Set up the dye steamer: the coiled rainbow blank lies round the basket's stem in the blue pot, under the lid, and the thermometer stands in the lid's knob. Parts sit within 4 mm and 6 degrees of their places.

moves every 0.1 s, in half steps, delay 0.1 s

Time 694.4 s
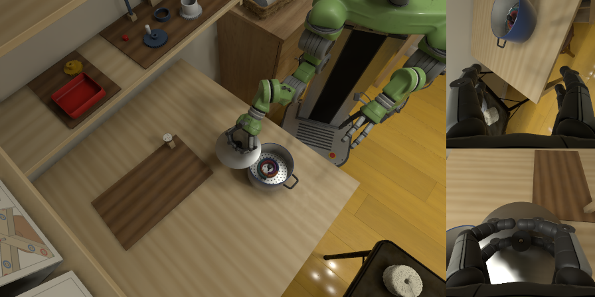C566 R505734354452568444424500565001t518486627i518503624m482521631r482480631e570745432 L608724363443570457529566569126t518574647i518426647m482426647r482574647e671748413

R550498482500486500500
R561498478500484500500
R573498472501482498500
R582496469501480498500
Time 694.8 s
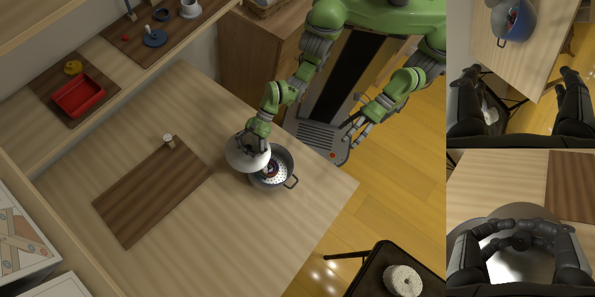C566 R514734350457567440418500558001t518486627i518503624m482521631r482480631e573746432 L609724363443570457529566569126t518574647i518426647m482426647r482574647e671748412

R580498469500480500500
R573498472500480500500
R559500477500484500500
R545504483500488500500
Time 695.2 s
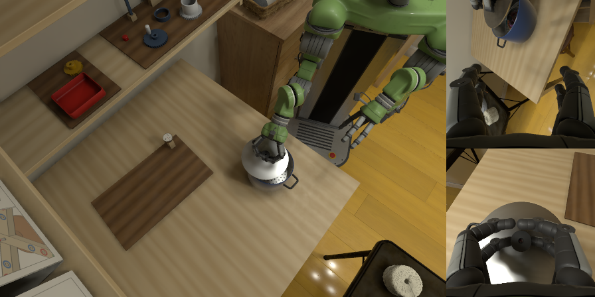C566 R533734342467568434410499544001t518486627i518503624m482521631r482480631e577746432 L609724363443570457529566569126t518574647i518426647m482426647r482574647e671748413

R530510490501492498500
R518514496500494497500
R508520499
R502520501
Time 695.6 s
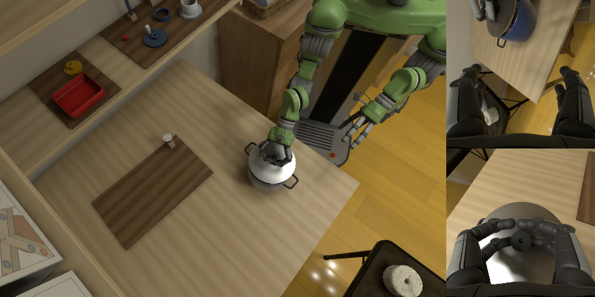C566 R539737340471568432408500539001t518486627i518503624m482521631r482480631e579747433 L609724363443570457529566569126t518574647i518426647m482426647r482574647e671748412

R500516503
R500512503i500501500
R502506501t500497502i500507503m500489495r500510495
R503502502t500490503i500518505m500500498r500499498
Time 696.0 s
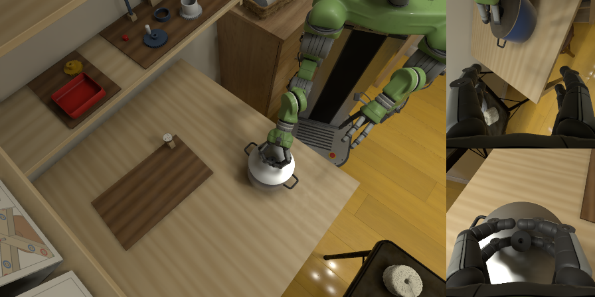C566 R538741340472568432408500539001t518486627i518503624m482521631r482480631e579750435 L609724363443570457529566569126t518574647i518426647m482426647r482574647e671748412

Rt500486505i500525506m500507500r500492500
Rt500488504i500521504m500508500r500490500
Rt500493502m500508500r500490500
Rm500507500r500496500
